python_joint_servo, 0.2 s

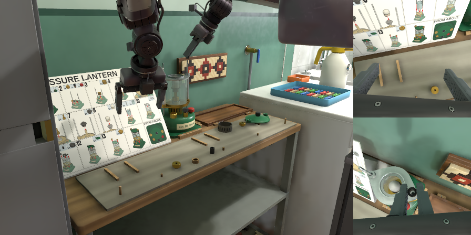R joints 72 32 -70 99 -68 -32 -66, 585 -28 302, 52 27 -81, 47 -88 0, 14. L joints 92 90 -116 127 -45 -20 -80, 413 316 195, 40 -12 -91, -28 -96 0, 108. Torso joints 835. Base. Camera -243 740 433, 72 -61 -33, -65 -76 0
right.servo_j([1.257, 0.566, -1.229, 1.729, -1.194, -0.565, -1.156])
right.gripper.move(0.014)
left.servo_j([1.603, 1.576, -2.016, 2.215, -0.792, -0.354, -1.390])
left.gripper.move(0.108)
torso.move(0.835)
base.move(0.000, 0.000, 0.000)

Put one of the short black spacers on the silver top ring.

right.servo_j([1.245, 0.569, -1.237, 1.729, -1.173, -0.575, -1.170])
right.gripper.move(0.011)
left.servo_j([1.603, 1.576, -2.016, 2.216, -0.792, -0.355, -1.389])
